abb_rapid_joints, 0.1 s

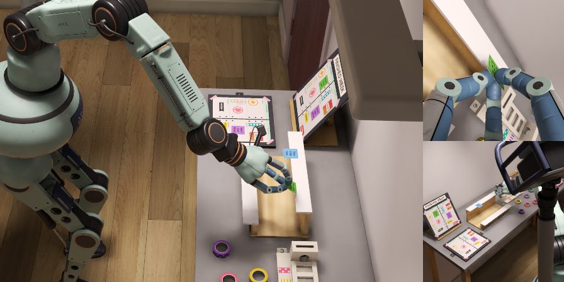R joints 39 48 78 87 34 -47, 642 -377 159, 78 2 -62, 30 -89 35, 0, tips 0 -7 147, 8 5 147, -6 4 148. Torso joints 283. Base. Camera 421 -1556 1467, 2 71 -70, 100 0 4
MoveAbsJ [39.3,48.0,78.4,86.8,33.9,-46.5], vmax, fine, tool0;
g_MoveTo 0.0;
Set_thumb [0.0,-7.1,146.8];
Set_index [8.4,4.8,147.3];
Set_middle [-6.0,3.9,147.6];
Set_torso [283.2];
Set_base [0.0,0.0,0.0];

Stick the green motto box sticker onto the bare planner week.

MoveAbsJ [35.7,43.4,82.5,75.7,32.0,-32.9], vmax, fine, tool0;
Set_thumb [0.0,-2.6,144.6];
Set_index [2.4,1.5,144.3];
Set_middle [0.6,0.0,144.0];
Set_base [0.1,0.0,0.0];
